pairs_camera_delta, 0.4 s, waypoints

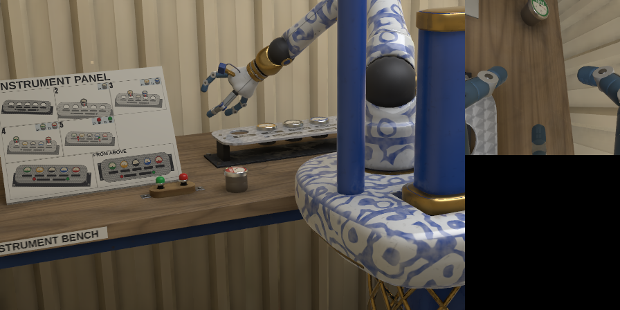R -49 -143 2026, -71 51 49, 17 -56 81, 87, tips 0 -50 147, 43 25 147, -50 23 147. Base. Camera 554, -4 -96 -28

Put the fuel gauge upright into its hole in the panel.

position x=-147 y=+21 z=+21 rotation rx=+2.8 ry=+0.3 rz=-3.7 grip=-2 thumb thumb_x=+0 thumb_y=+0 thumb_z=+0 index index_x=+0 index_y=+0 index_z=+0 middle middle_x=+6 middle_y=+3 middle_z=+0 | base forward=+0 left=+0 turn_left=+0.0
